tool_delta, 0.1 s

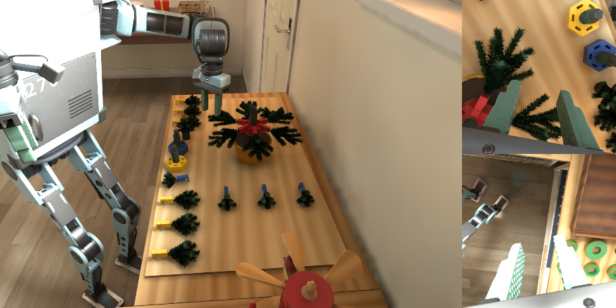R -348 313 424, 0 100 0, 40 0 -91, 34. L -62 483 868, -5 100 -5, -78 0 63, 42. Base. Camera 700, 0 61 79, 100 0 0

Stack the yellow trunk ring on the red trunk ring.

R500500500500500500500 L551535530501496487500 B500500500
